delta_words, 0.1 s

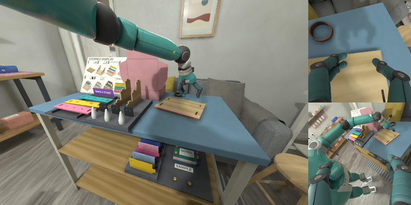R 262 -161 31, -64 55 54, 77 43 46, 126, tips 0 -75 146, 12 74 147, -12 74 147. L 207 191 551, 39 87 30, 72 -9 -69, 60, tips 0 39 145, 12 -38 147, -12 -38 147. Base. Head 46 23. Camera 251, 0 40 92, 100 0 0

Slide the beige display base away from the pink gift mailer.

R right 0 L left 3 up 1 away 25 tipaway 5 ccw 2 tipleft 2 open 1t500501500i500500500m500500500
